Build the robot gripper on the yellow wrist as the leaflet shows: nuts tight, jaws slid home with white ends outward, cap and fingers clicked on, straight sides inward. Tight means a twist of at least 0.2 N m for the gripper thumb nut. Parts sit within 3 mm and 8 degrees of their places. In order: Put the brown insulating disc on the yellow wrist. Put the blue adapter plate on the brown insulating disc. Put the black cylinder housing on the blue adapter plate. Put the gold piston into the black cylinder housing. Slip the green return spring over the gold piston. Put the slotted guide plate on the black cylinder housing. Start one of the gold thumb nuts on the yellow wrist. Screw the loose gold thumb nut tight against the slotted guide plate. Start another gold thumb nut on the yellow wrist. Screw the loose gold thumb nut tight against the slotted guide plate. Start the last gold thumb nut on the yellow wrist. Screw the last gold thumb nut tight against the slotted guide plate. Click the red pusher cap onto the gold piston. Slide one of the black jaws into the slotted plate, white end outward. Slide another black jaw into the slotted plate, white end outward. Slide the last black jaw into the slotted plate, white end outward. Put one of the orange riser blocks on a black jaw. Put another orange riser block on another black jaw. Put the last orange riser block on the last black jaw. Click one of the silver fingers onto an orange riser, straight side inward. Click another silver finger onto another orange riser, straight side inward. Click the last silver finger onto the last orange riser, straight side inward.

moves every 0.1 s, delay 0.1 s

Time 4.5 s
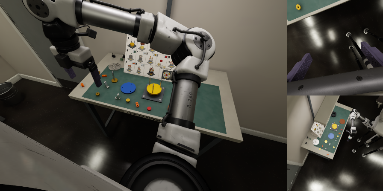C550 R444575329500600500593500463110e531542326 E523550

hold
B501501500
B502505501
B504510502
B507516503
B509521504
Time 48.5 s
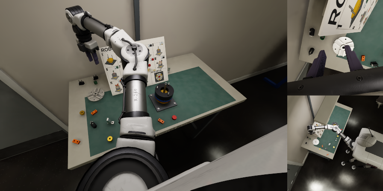C551 R418603396500600499583500444043e483559335 E479551

R469538516
R483555510
R493562505
R500564502e505530505
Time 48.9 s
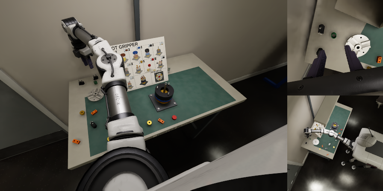C551 R409621400500600499583500444043e470570334 E479551

R501563500500499500500e504528502
R500552499
R500539500
R501521501
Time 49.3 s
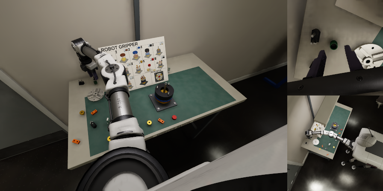C551 R409643400500600499583500445043e470580334 E479551

R500509500
hold
hold
hold
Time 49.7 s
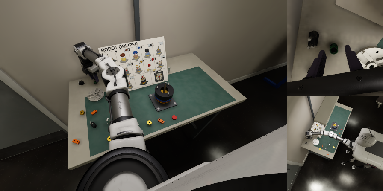C551 R409645400500600499583500445043e470581334 E479551

R498507500
R496514500
R496515500
R499508501
R500503500501500500500
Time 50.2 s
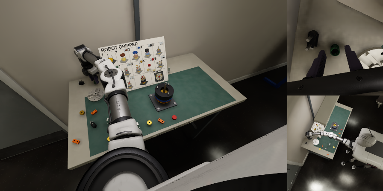C551 R408649401500600499583500445043e468583333 E479551

hold
hold
R500500501500500500460
R501500500500500500460
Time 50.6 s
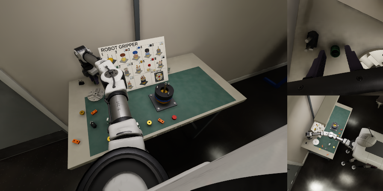C551 R408650401500600500583500445043e468584333 E479551

R500500500500500500460
R500500500
R500500500500500500467
hold
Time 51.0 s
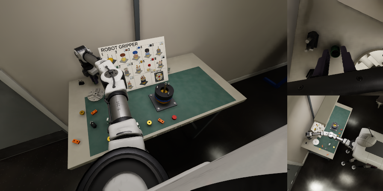C551 R408650401500600500583500445020e469584333 E479551

hold
hold
R500486500
R500470500
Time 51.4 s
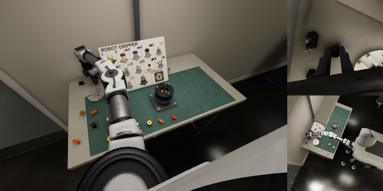C551 R408649400500600500583500445020e469583334 E479551

R500450501e502474502
R499439500e498467500
R499432500e494464498
R500431499e490465496
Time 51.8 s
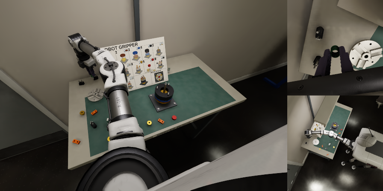C551 R408626401500600501583500445020e469571334 E479551

R500430500499501500500
R503432499
R515440494
R531452490
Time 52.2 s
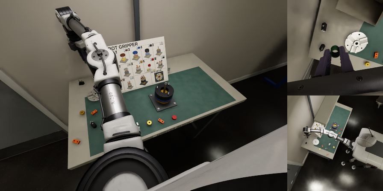C551 R410599400500600500583500444020e466558331 E479551

R547474487e570483509
R554494483e580491506
R560506480
R564508478
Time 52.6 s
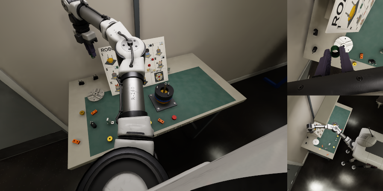C551 R430593394500600501583500444020e496554334 E479551

R567509478
R568509477e573503482
R567509477e568502477
R567508477e563503473
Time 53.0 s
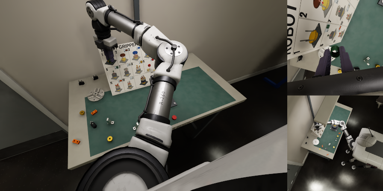C551 R457596385500600501583500444020e525555328 E479551

R567508478e559507470
R567509478e556506466
R567509478
R567509477
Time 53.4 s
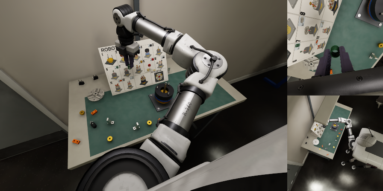C551 R484599377500600501583500444020e548557315 E479551

R567508477
R566508478e541509456
R565507478e536507455
R564508478e531506456
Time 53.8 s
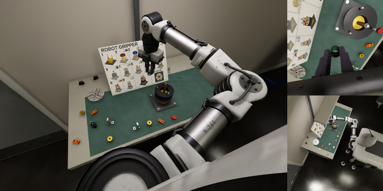C551 R511602369500600500583500444020e565561299 E479551

R552510482
R536512488
R518510494
R507505498500500500500
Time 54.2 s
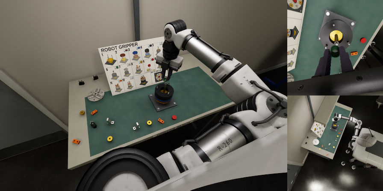C551 R527606364500600500583500444020e573564287 E479551

hold
hold
R499503501
R498507502
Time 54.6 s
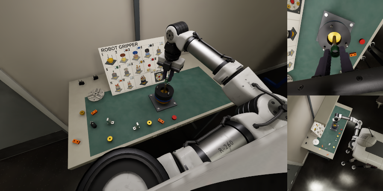C551 R527607364500600500583500444020e573565287 E479551

R498511502
R499513501
R500518500
R500524500e502509498
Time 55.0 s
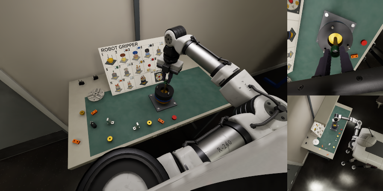C551 R527612364500600500583500444020e573568288 E479551

R500529500
R500531500
R499529499
R500525500
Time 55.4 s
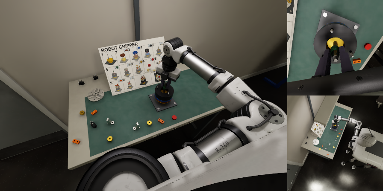C551 R527624364500600500583500444020e574573287 E479551

R500518500
R500513500
R500508500
R500505500
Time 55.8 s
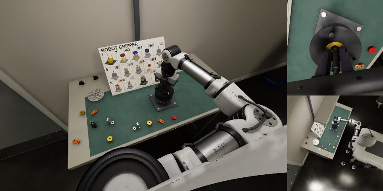C551 R527630364500600500583500444020e574577287 E479551

R500502500
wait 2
R500501500499499500510
R500501500499499500504
hold
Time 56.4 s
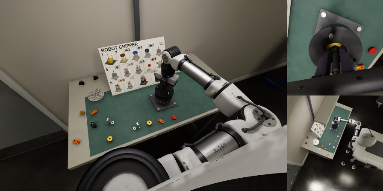C551 R527630364500600500583500445020e574577288 E479551

hold
hold
hold
R500494500
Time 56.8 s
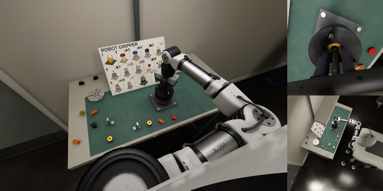C551 R527630364500600500583500445024e574577287 E479551

R500482500
R500465500e500479499
R500450500e498472501
R500449500e497474502
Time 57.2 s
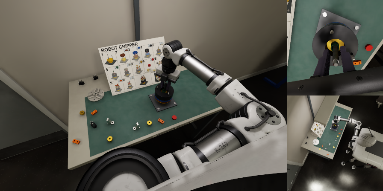C551 R527618364500600500583500445024e573570288 E479551

R500459501e497481502
R500475501e498485500
R500489500e499493500
hold
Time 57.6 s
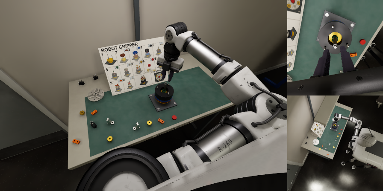C551 R527606364500600500583500445024e572564288 E479551

R500500500500501501500
hold
R500500500500500500500
B500499499
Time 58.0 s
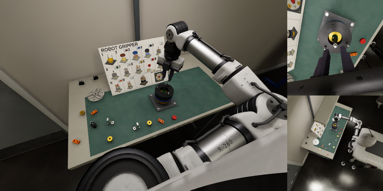C551 R527606364500600500583500444024e572565288 E479551

B498497489
B494494472
B491491455
B489489447
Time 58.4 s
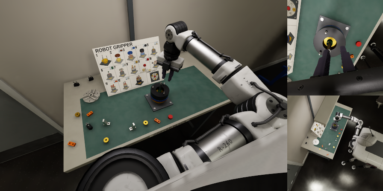C551 R527606364500600500583500445024e573564288 E479551

B490490450
B492492463
B497496482
hold
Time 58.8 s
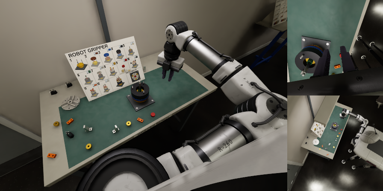C551 R527606364500600500583500445024e572565288 E479551

hold
hold
hold
hold
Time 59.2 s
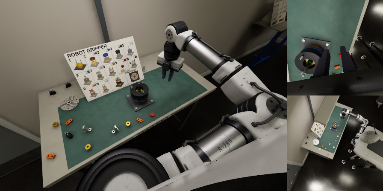C551 R527606364500600500583500445024e572565288 E479551

hold
hold
R493491499500500500540
R482485499500500500540e494481505
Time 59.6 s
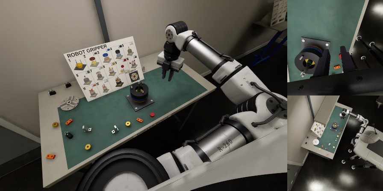C551 R526606364500600500583500444024e572564288 E479551

R462492497500500500540e489475511
R445506495500500500540e486484519
R435515494500500500540e482496528
R433516495500500500540e479500532
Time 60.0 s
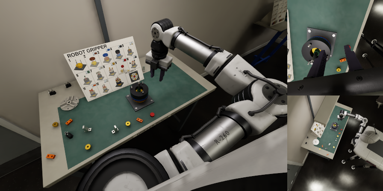C551 R507606362500600500583499445055e567558295 E479551

R433516495500500500540e475502535
R433516494500500501540e471501536
R432516494
R433516494
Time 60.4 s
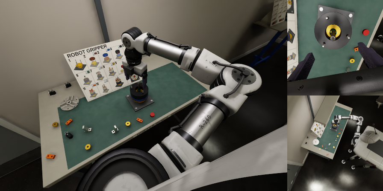C551 R480613359500600499583499444110e555558310 E479551

R433516494e458503537
R433516494e457508535
R433516495e451513535
R433517494
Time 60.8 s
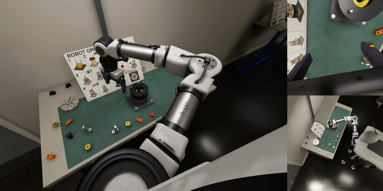C551 R453619356500600499583499444110e537561324 E479551

R433516494501500500500
R433516494e443508524
R433516494e440507520
R433516494e440506515
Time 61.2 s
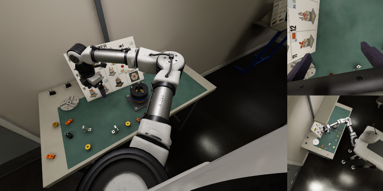C551 R426625353501600500583499444110e514565334 E479551

R433516494e439508511
R433516495e437511507
R433516495e437511502
R434517494e436511497
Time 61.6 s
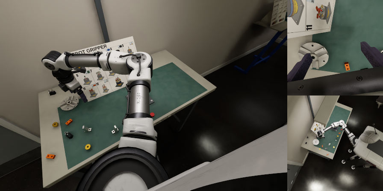C551 R399632350501600499583499444110e488569337 E479551

R437521494
R444525495
R463528498
R482527500
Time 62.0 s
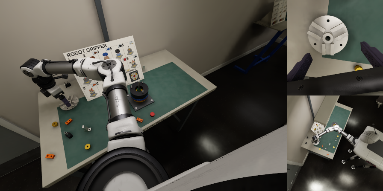C551 R377641348501600499583499444110e466575333 E479551

R496518501
R499507501
hold
hold
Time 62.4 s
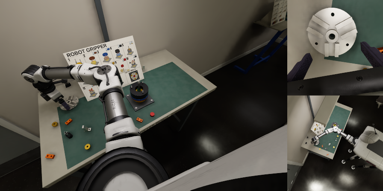C551 R375645348500600500583500444110e464578332 E479551

hold
R501507500e499499500
R501514500
R501519500
R501518500
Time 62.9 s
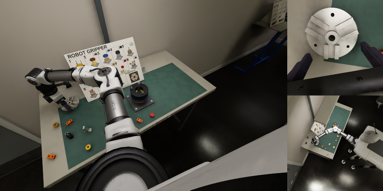C551 R376652348500600500583500444110e464581332 E479551

R503511504
R505504507
R506501508
R504500505
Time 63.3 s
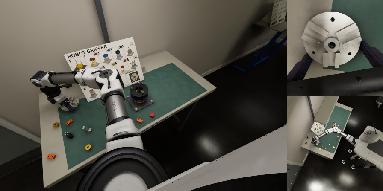C551 R377654350500600500583500444110e465583333 E479551

hold
hold
R500500501500500500460
R500500501500500500460
R500500500500500500460
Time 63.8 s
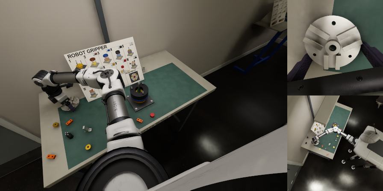C551 R378655351500600500583500444110e466583333 E479551

hold
hold
hold
hold
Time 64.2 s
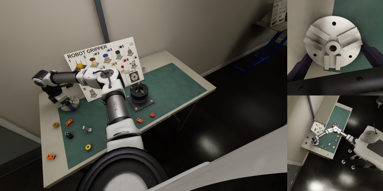C551 R378655351500600500583500444108e466583333 E479551

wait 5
R500487500
R500473500
R500453501
R501441500e501468501
R506435501e505462501
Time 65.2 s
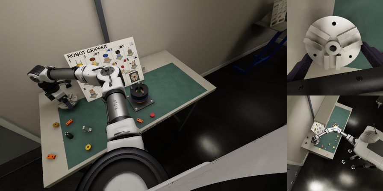C551 R378642351499600500583500444108e467575333 E479551

R514438501500499499500e514466501
R533454503500497499500e531477505
R550470504500495500500e550483507
R563484505500494500500e563489506
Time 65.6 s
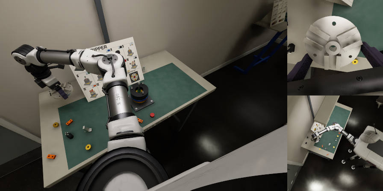C551 R387621352500600500585500447108e479565335 E479551

R566490505499493500500e566493502
R566492505499493500500e564496498
R566493505499494499500e562497494
R567493504500494499500e560498490
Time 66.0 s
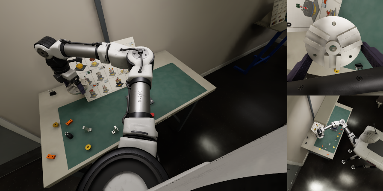C551 R412616354499600500589501455108e505562335 E479551

R567492505500493500500e559499486
R567493505500493500500e558501482
R566493505499494500500e556500478
R566493505499494499500e553499475
